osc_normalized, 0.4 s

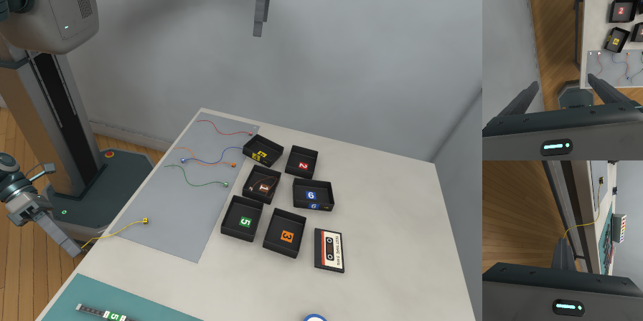R 370 -569 738, 77 -31 -56, 37 -49 79, 0. L 683 105 1084, 0 0 -100, 0 -100 0, 128. Camera 779 -852 1397, -9 72 -69, 98 19 7

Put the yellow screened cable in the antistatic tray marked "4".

[0.009, -0.008, 0.249, 0.116, 0.363, 0.037, 1.00, -0.003, 0.002, 0.002, 0.000, 0.000, 0.000, -1.00]
